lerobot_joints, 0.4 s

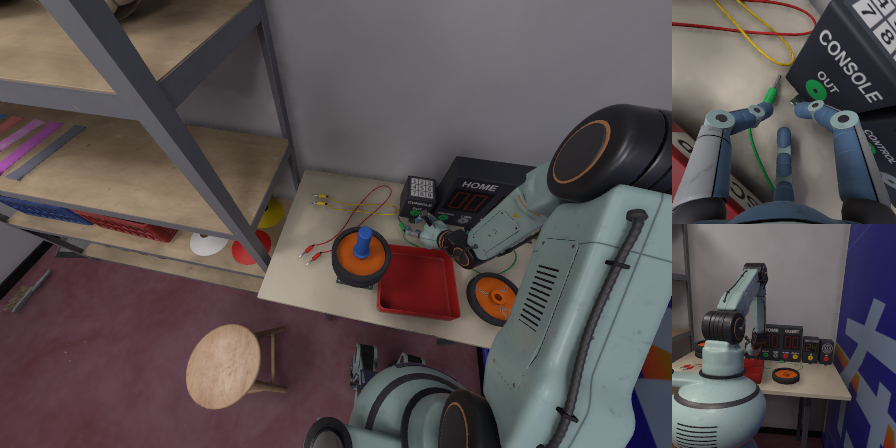R joints 10 41 128 136 44 -78, 489 27 818, 62 37 -69, 44 -89 -9, 29, tips 0 -23 146, 20 11 146, -20 11 147. Torso joints 272. Base. Camera 40 224 1506, 51 10 -86, 20 -98 0
{"j1.pos": 10.0, "j2.pos": 40.8, "j3.pos": 127.6, "j4.pos": 135.7, "j5.pos": 44.4, "j6.pos": -78.0, "grip.pos": 21, "thumb_x.pos": 0.0, "thumb_y.pos": -22.9, "thumb_z.pos": 146.4, "index_x.pos": 19.6, "index_y.pos": 11.3, "index_z.pos": 146.4, "middle_x.pos": -19.7, "middle_y.pos": 11.2, "middle_z.pos": 146.6, "t1.pos": 271.8, "forward.pos": 0.0, "left.pos": 0.0, "turn_left.pos": 0.0}

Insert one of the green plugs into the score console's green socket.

{"j1.pos": 8.5, "j2.pos": 39.3, "j3.pos": 128.2, "j4.pos": 137.0, "j5.pos": 40.8, "j6.pos": -85.8, "grip.pos": 21, "thumb_x.pos": 0.0, "thumb_y.pos": -23.4, "thumb_z.pos": 146.4, "index_x.pos": 19.3, "index_y.pos": 11.0, "index_z.pos": 146.3, "middle_x.pos": -19.6, "middle_y.pos": 11.5, "middle_z.pos": 146.6, "t1.pos": 271.9, "forward.pos": 0.2, "left.pos": 0.0, "turn_left.pos": 0.0}
